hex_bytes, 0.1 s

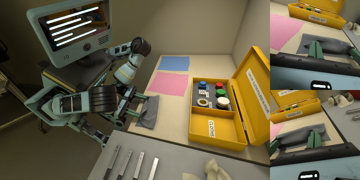R -78 561 458, 90 26 -35, -36 -1 -93, 2. L -31 562 595, 91 26 -32, -33 0 -94, 2. Base. Camera 1397, -11 63 77, 99 16 0

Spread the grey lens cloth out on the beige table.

7FB803801800800800FF0800800800800800800FFF800800800
